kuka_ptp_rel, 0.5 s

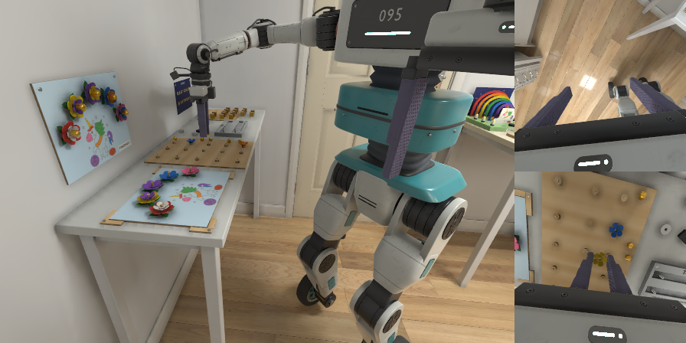R joints 81 87 -93 103 -93 78 -130, 371 -491 66, 0 0 -100, -56 -83 0, 30. L joints -34 128 38 119 116 -73 48, 385 275 217, 0 0 -100, 0 -100 0, 128. Torso joints 372. Base. Camera 686 353 352, -49 -75 -45, -84 54 2

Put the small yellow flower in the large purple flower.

R: PTP_REL {A1 5.68, A2 -18.12, A3 -3.95, A4 -8.34, A5 1.14, A6 1.96, A7 20.84}
R: GRIP(27.4)
L: PTP_REL {A1 0.05, A2 -0.01, A3 0.00, A4 0.07, A5 -0.01, A6 -0.01, A7 0.06}
